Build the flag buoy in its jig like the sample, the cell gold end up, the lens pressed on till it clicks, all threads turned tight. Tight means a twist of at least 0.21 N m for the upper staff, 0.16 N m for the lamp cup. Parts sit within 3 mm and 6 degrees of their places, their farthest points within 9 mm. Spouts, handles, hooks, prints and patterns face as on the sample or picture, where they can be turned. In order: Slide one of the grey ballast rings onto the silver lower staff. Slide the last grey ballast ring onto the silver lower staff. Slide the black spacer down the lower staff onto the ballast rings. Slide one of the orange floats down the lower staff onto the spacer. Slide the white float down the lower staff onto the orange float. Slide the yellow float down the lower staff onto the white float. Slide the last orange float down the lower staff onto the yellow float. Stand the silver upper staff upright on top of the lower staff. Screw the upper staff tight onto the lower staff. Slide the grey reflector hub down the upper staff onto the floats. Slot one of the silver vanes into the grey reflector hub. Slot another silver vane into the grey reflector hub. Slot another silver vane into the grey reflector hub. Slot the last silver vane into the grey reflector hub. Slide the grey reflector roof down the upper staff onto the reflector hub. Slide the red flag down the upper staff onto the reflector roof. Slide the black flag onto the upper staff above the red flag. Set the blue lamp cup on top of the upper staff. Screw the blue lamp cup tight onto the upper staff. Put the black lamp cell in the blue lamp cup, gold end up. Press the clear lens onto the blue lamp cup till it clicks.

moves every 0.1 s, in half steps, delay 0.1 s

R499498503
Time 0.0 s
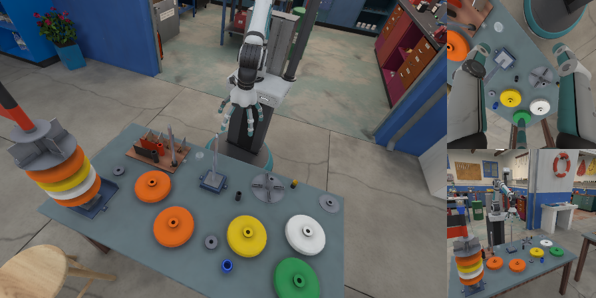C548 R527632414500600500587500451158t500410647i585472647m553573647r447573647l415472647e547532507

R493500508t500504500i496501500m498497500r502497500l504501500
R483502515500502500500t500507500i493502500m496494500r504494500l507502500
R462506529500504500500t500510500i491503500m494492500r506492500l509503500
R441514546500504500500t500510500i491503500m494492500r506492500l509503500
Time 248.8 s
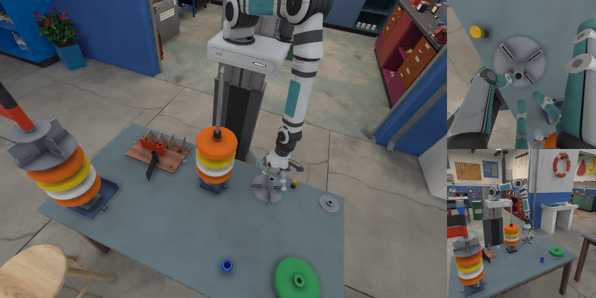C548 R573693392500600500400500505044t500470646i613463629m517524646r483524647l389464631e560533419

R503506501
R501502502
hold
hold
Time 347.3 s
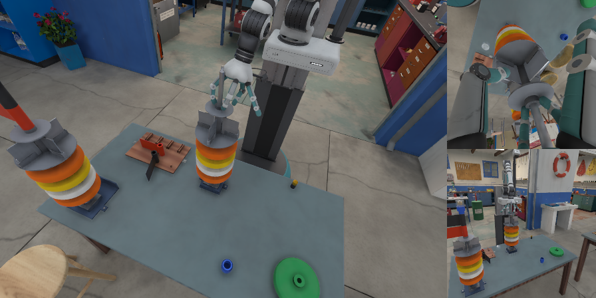C548 R513604406475593474436464432076t500456646i613464629m522542646r478541646l389464631e572473484

R526510589502494495500t500510500m505498501r496498501
R497530597502492490500t500511500
R475546595504490488500t500511500r499500500
R465556584504488490500t500511500
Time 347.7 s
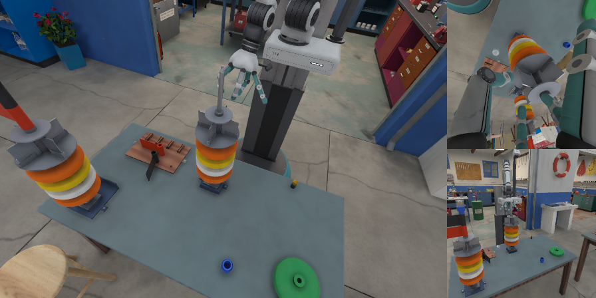C548 R518606422479594474437467430070t500467647i613464629m528539647r473539647l389464631e574471491

R457574563504488490500t500511500
R450588542504488490500t500504500m499498500r501498500
R446596527506488489500t500502498i498500501m496494499r504494499l500500499
R446598520506488489500t500502500i499500500m498498500r501498500l498500498
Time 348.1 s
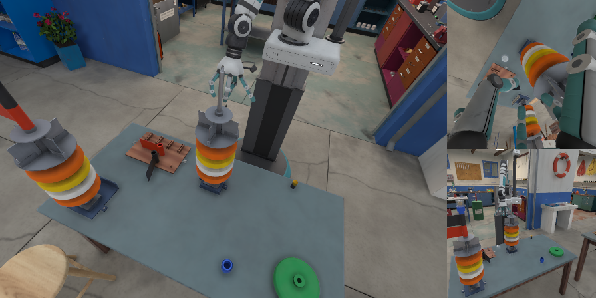C548 R509621436489596475441474424061t500479647i613464629m528539647r472538647l389464631e560476485

R448598515505488491500t500504501m497497500r502497500
R449598508503488492500t500503501m496495500r503495500
R450598499505488491500t500502500i501499499m495492500r506492500l497499497
R453598491505490491500m494491500r507491500
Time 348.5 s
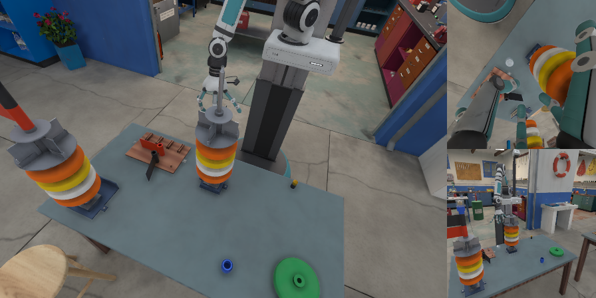C548 R498643439499598479446481418051t500482647i612464629m524534647r476534646l390465632e538490476

R460594482505490491500m493491500r507491500
R467588477504490494500m493491500r507491500
R475570476505492496500m493491500r507491500
R485550480503496497500m493490500r507491500
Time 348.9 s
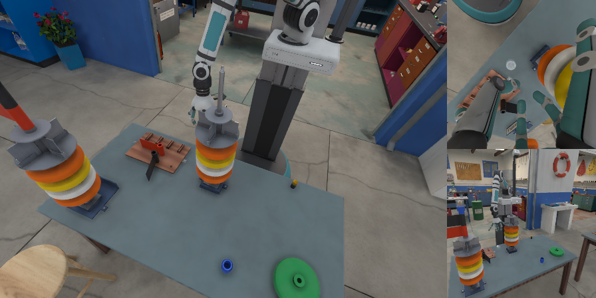C548 R489663436507598483452488413034t500483647i613463629m517523647r483523647l390465632e523510469

R492528486501498497500t500503499i500501501m499498499r501498499
R497514493t500501500m499499500r500499500
R500506496500498500500i500500501m498497500r502497500
Rt500502499i499500501m498497499r502497499
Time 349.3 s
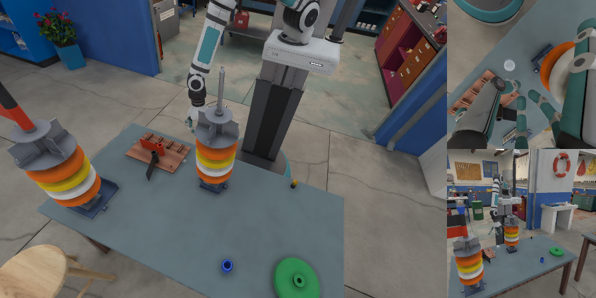C548 R487672432510598485454491412023t500484646i613464629m512517647r488517647l390465632e519519465

R500498500t500499500m499499500r501499500
Ri500500499m499499500r501499500l496498496
hold
Ri501499499l497499497
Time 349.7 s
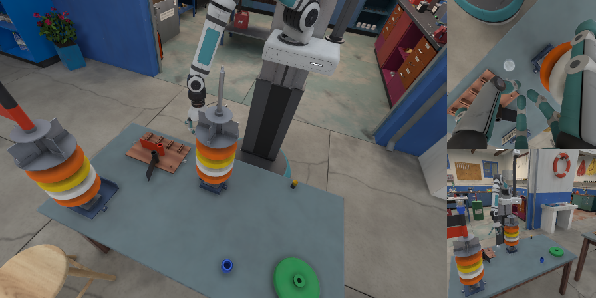C548 R487672432510598485454491411019t500484646i612464630m511515647r489515647l389464631e519519465

Ri502499498l499500499
Ri504499496
R503498501i502500498
Ri501500499
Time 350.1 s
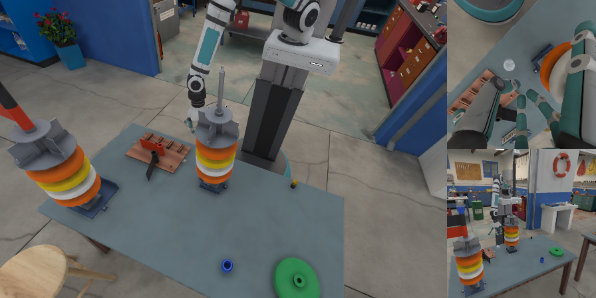C548 R487672432510598485454491412018t500483646i612463630m510514647r490514647l389464631e519519465

hold
hold
B501497500
B503489500
B507477500
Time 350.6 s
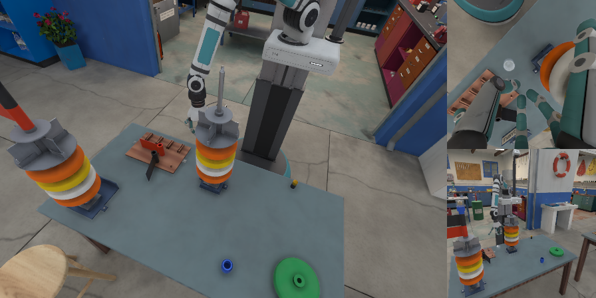C548 R487672432510598485454491412018t500483646i613463629m510514647r490514647l389464631e519519465

B511464500
B515453500
B517445500
R500500500 B518440500
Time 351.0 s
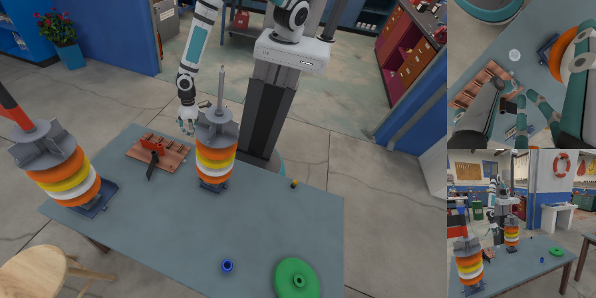C548 R472672433510598485454491412018t500483646i613463629m510514647r490514647l389464631e504519466

B518439500
B518441499
B517446499
B514453500
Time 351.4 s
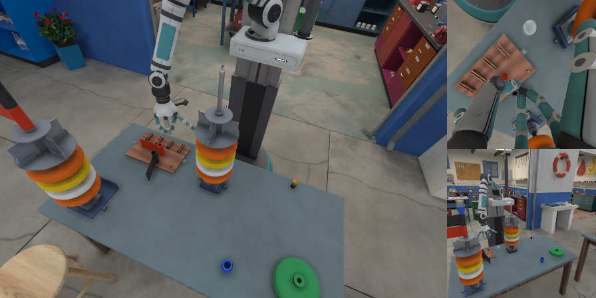C548 R445672435510598485454491412018t500483646i613463629m510514647r490514647l389464631e478519468

B511463500
B507475500
B504489500
hold
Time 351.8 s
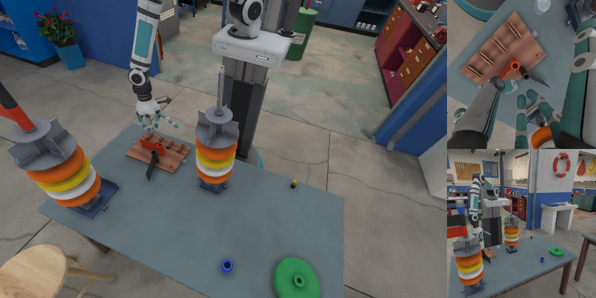C548 R428672437510598485454491412018t500483646i613463629m510514647r490514647l389464631e461519470

hold
R501498502
hold
hold
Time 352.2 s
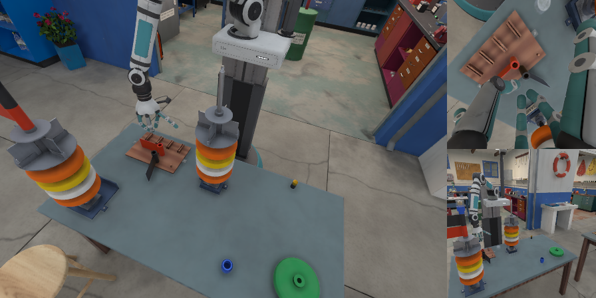C548 R428672436510598485454491412018t500483646i613463629m510514647r490514647l389464631e460519469

hold
hold
hold
R497508503500498500500
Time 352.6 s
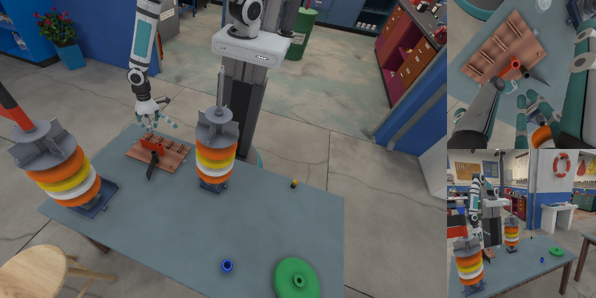C548 R428672436510598485454491412018t500483646i613463629m510514647r490514647l389464631e460519470

R490522508501496497500
R482544514504494494500
R475560517504492494500
R471568519506492493500
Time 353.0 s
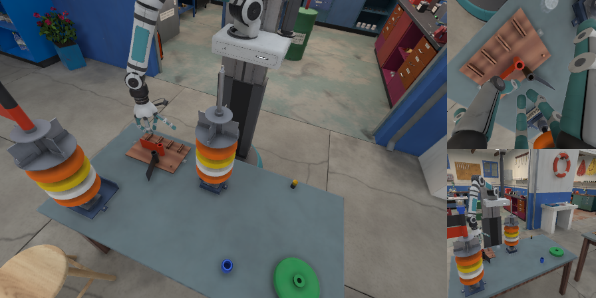C548 R424681439514598487458494409018t500483646i613463629m510514647r490514647l389464631e455528470

R471566519506492493500
R478554516505492496500
R485540511504494498500
R490524506
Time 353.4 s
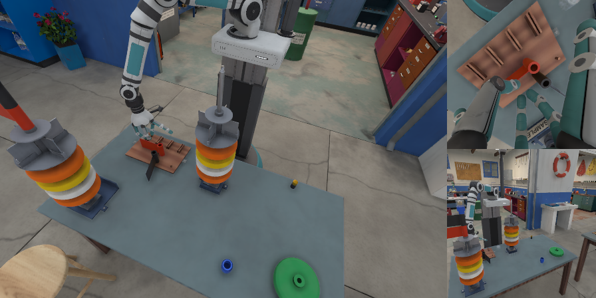C548 R419692442519598492462499407018t500483646i613463629m510514647r490514647l389464631e451540470

R495512504500498500500
R497504503
R502502504500500500500
hold
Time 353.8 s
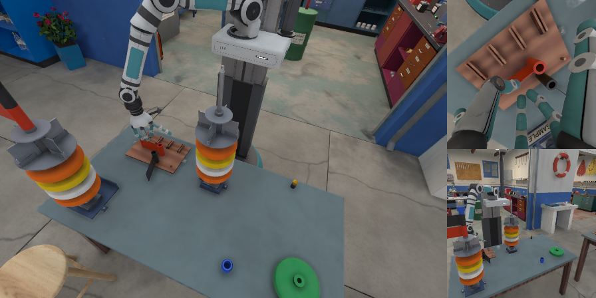C548 R418695442519598492464500407018t500483646i613463629m510514647r490514647l389464631e450545470

hold
hold
R502508499
R503520501
R503530501
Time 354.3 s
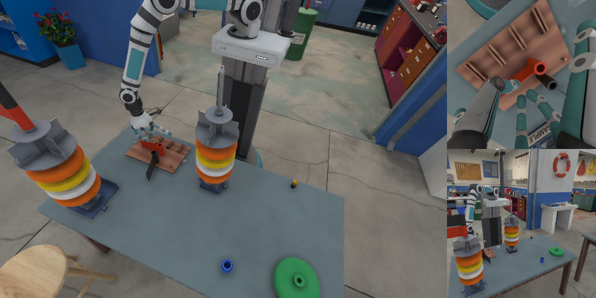C548 R418696442519598492463500407018t500483646i613463629m510514647r490514647l389464631e450545470

R503534501500500500500
R504532500
R503528501
R501518502500500500500
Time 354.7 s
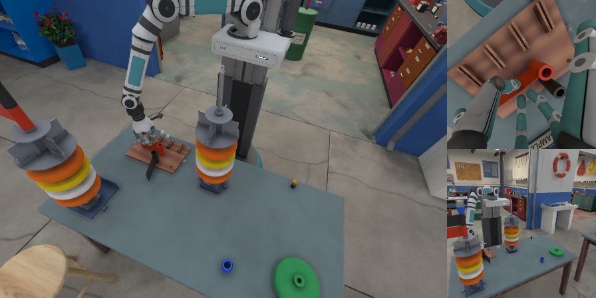C548 R418703442519598492464500407018t500483646i613463629m510514647r490514647l389464631e450552470

R501510502t500501500m499498500r501499500
R501504502t500505500m497496500r503496500
R503502501m497496500r503496500
Rt500505500m497495500r503495500
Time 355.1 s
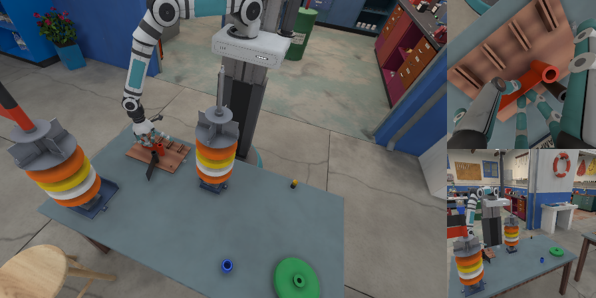C548 R418706443520598493464500407013t500486647i613463629m509512647r491512647l389464631e449555470

Rt500505500m497495500r503495500
Rt500505500m496495499r504495499
Rt500505500m495494502r505494502
Rt500501499m495495501r505495501
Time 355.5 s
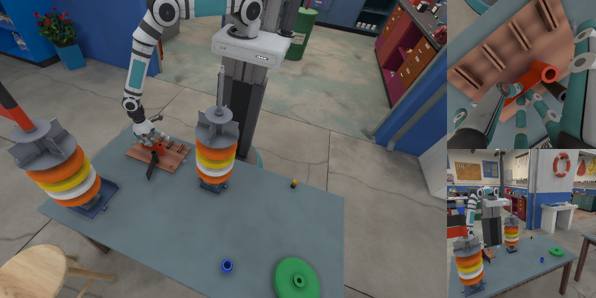C548 R418706442520598493464500407003t500491647i613463629m507507648r493508648l389464631e449555470

Rt500504497i498500502m496496495r504496495l500500499
R503498501t500507495i494502505m494493491r506494491l503501502
R503486501t500509494m493494490r507494491l505502505
R501470502i494502505m494494493l505502504
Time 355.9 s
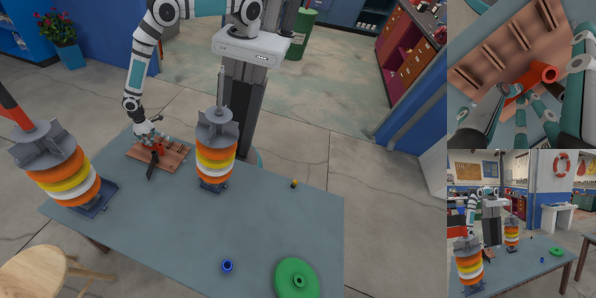C548 R418706442520598493464500407001t500492646i609464632m506506648r494506648l393465635e449555470

R500454500t500508496i494502505m493492494r507492495l504501503
R501444502i494502505r507492495l504501503
R501442502i494502504r507492494l505502504
R503442501i494502504l504501503
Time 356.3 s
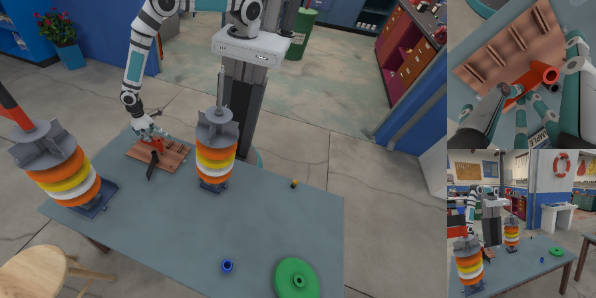C548 R418695443519598492463500407001t500493646i601467639m506507648r494507648l399467639e450545470

R504440498i494502504r508491493l501500501
R507434495i493502504m494492495
R521420487
R535408479
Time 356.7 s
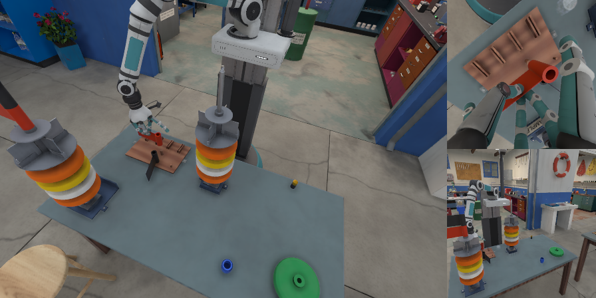C548 R419683442519598492463500407001t500493646i595469643m506507648r494507647l401468641e452536471

R544400475499502498500i497501501
R546398474
R545398473i497501501m494493495r509491493
R545398473
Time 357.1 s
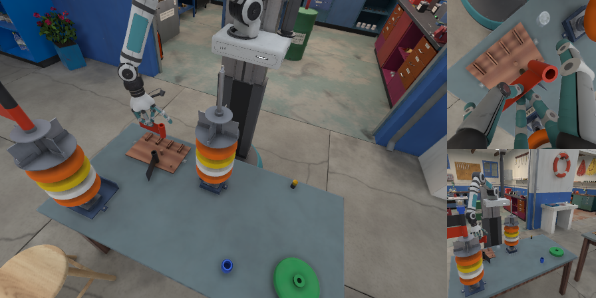C548 R428662436519598492463500407001t500493646i591470644m506507648r494507647l401468641e461517470

R545398473497500499500
R543398473m493492494
R543398473499502498500
R544398475
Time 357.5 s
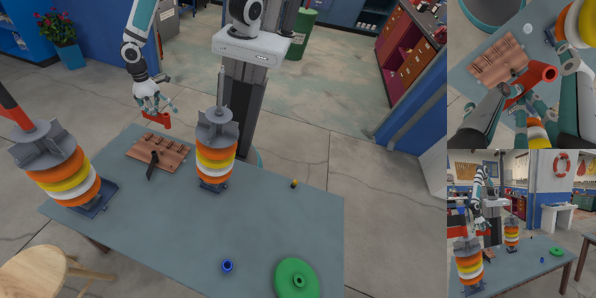C548 R437641430519598491462499407000t500493646i589471645m506507648r494507647l401468641e473500472

R546398474
R544398475499500498500
R543400473
R543400473
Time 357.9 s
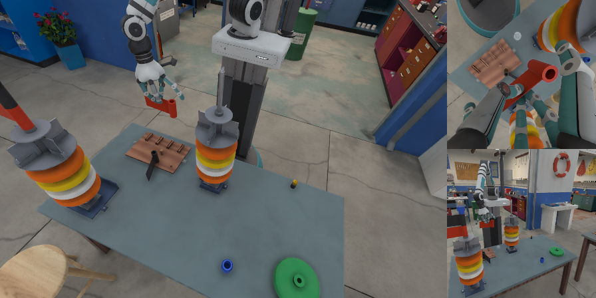C548 R446619424520598491461499408000t500493646i589471645m506507648r494507647l401468641e487487476

R543398473497500499500
R542398476497502499500
R544398475
R544398475
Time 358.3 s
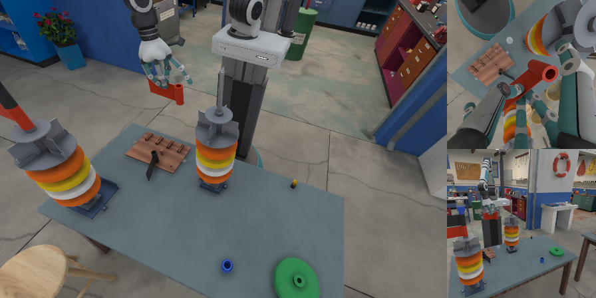C548 R455598418519598489461498408000t500493646i589471645m506507648r494507647l401468641e500478483

R544398475499500498500
R542400476
R544400475
R546400476499500498500
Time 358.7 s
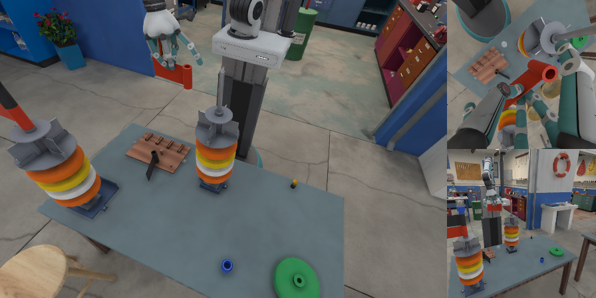C548 R465577413519597489460497408000t500493646i589471645m506507648r494507647l401468641e511473490

R551402477t500507496r510490492
R555408477499502498500
R564420476
R571434477497500499500
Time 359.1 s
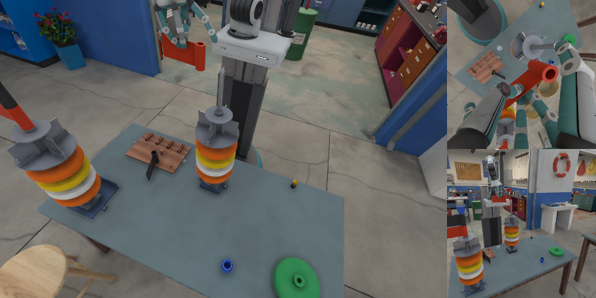C548 R476557407520597488459497409000t500493646i589471645m506507648r494506647l401468641e518471496

R564456482497500499500
R551474487
R534488492
R518492497
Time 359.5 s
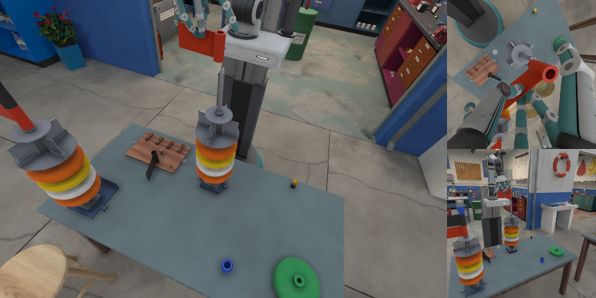C548 R490548403520597488459497409000t500493646i589471645m506507648r494506647l401468641e523470500

R506496500499500498500
R501496502
R499498503
hold
hold
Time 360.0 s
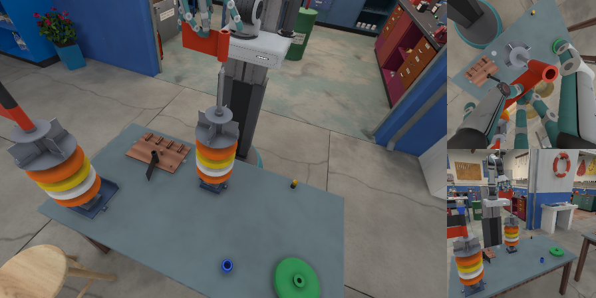C548 R491548402520597487459497409000t500493646i589471645m506507648r494506647l401468641e523470500

hold
hold
R498498505
Rt500506497r510490491
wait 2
R498508505497500499500
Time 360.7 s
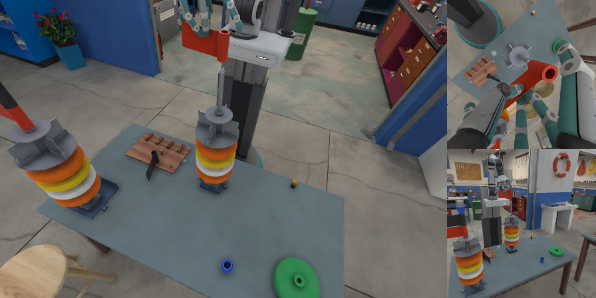C548 R491548402520597487459497409000t500493646i589471645m506506648r495506647l401468641e523470500

R499518507496502500500
R500522506496502500500
R500522504
R500524504497500499500
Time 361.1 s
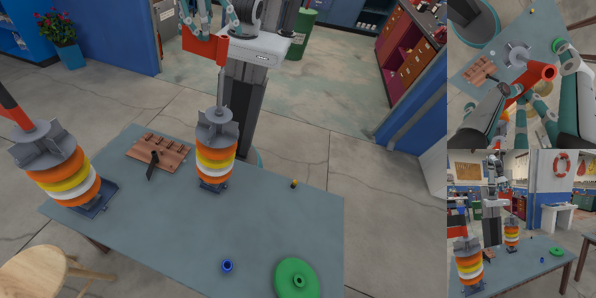C548 R491551403520597485458495409000t500493646i589471645m507506648r495506647l401468641e523470501

R499524503
R499526503t500507496r506493495
R499534503
R499552503
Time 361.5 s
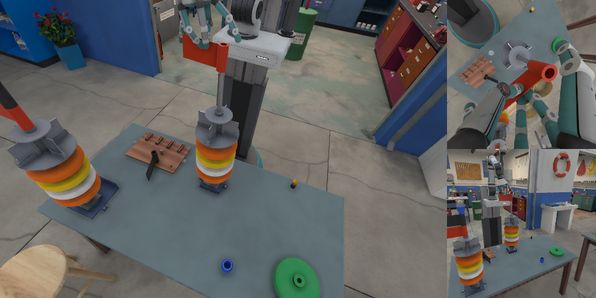C548 R491557403521596484459494409000t500493646i589471645m507506648r495506647l401468641e523470500

R500572504
R499586503
R499590503
R499590503
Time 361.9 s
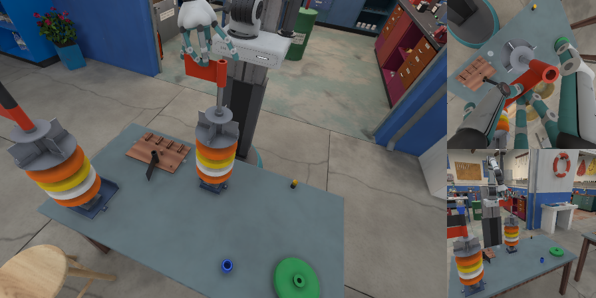C548 R491571403521596484458494409000t500493646i589471645m506506648r494506647l401468641e521471496

R500588504
R499570503
R499552503
R500530504
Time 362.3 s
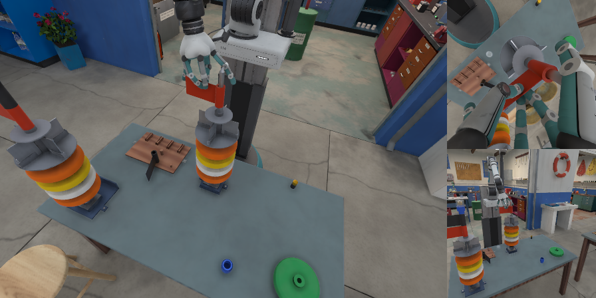C548 R491591403521596484458494409000t500493646i589471645m506506648r494506647l401468641e516473487

R500514504
R500504504
R499502503
hold
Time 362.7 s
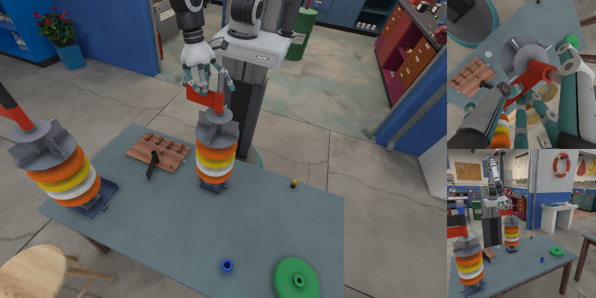C548 R491594403521596484458494409000t500493646i589471645m506506648r494506647l401468641e515474486

hold
hold
Rt500503498m496496497r503496497l499500500
Rt500501500m500499500r500499500
Rt500499500m500501500r500501500
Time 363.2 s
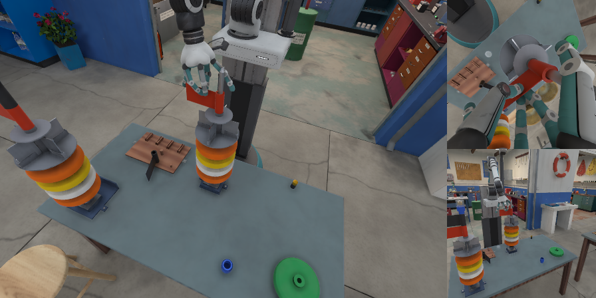C548 R491595403521596484458494409001t500492646i589471645m506506648r494506647l401468641e515474486

R499498503m500501500r500501500
R499488503t500499499m500501499r500501499l501500501
R497474503m501501499r499501499l500500501
R492458506t500495499i502500499m503504499r498504499l499500500
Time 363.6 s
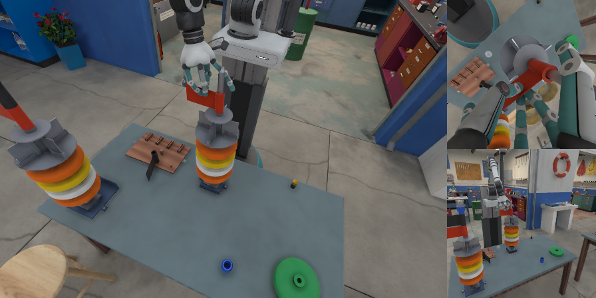C548 R491594403521596484458494409004t500491647i589471645m507508648r493508648l401468640e516473486

R485450511t500492500i511496494m504506499r497506499l493498495
R476460514t500494501i516495491m502505500r497505500l494498495
R469476515i513496492m501503500l493498495
R475488513i512496491l493498494
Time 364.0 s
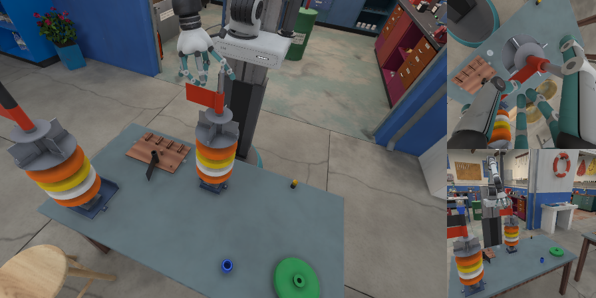C548 R488585404521596484458494409016t500484646i599468640m510513647r491512646l396467637e517472491

R482494510i509497493l493497494
Rl495498495
R497498503i503499497l497499497
hold
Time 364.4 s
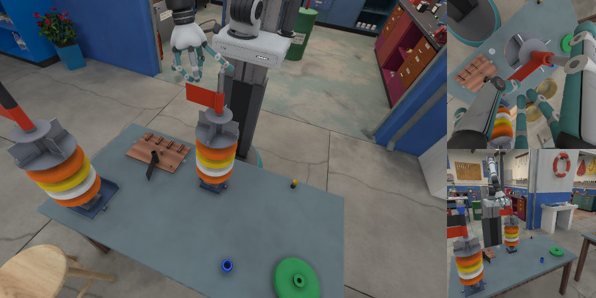C548 R484584406521596484458494409018t500483647i611464631m511513647r490514647l388464630e516472491

Ri502499498l496499496
Ri503499497l496499496
R500500504
R498498505i501500499
R487496505500496500500i501500499
R473492509500488500500
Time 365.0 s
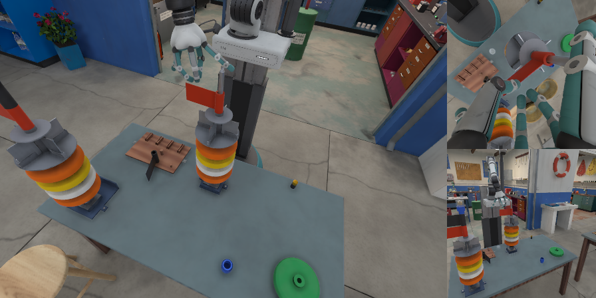C548 R484584406521596484458494409018t500483647i612464630m511513647r490514647l390464632e516472491

R453492513500480500500i502499498
R437494515502472499500
R428508515503466501500
R429520512501462502500
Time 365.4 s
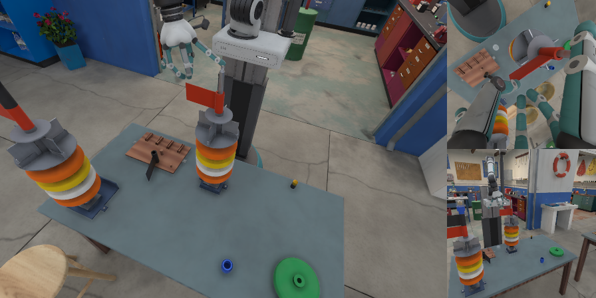C548 R473583408523597489474495403018t500483647i612463630m511513647r490514647l390464632e510474487

R437538511501462502500
R447554507501464502500
R454570504501464502500
R461582501501462502500
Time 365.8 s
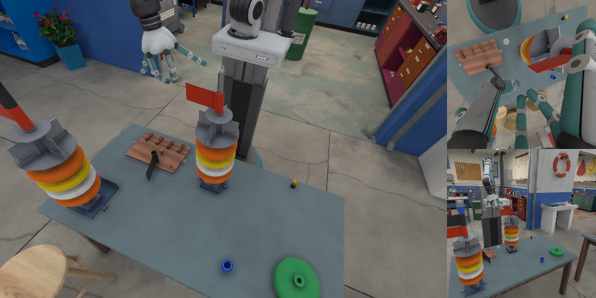C548 R462591410525597495499495400018t500483647i613463629m511514647r490514647l390464632e503478480

R466590501501462502500
R470592502501462502500
R472594501501462502500
R472594501501464502500
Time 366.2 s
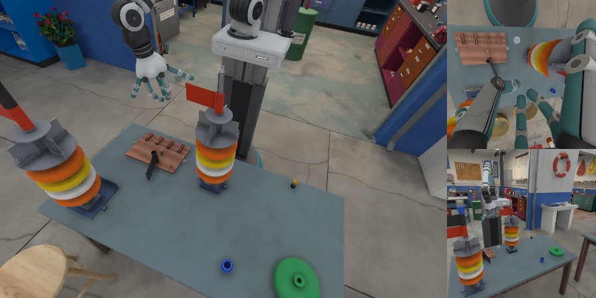C548 R454609410525597503527496404018t500483647i613463629m511514647r490514647l390464632e492488470

R470592500500464504500
R468590500500462504500
R470590500499462503500
R470592502501464502500
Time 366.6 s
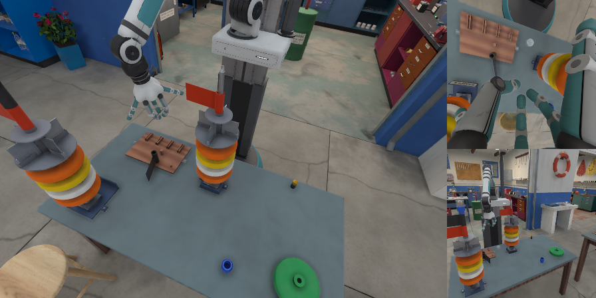C548 R447630410521597510552497415018t500483647i613463629m511514647r490514647l390464632e484500460

R470592502499464503500
R470590502499462503500
R470590502499462503500
R470592502499462503500
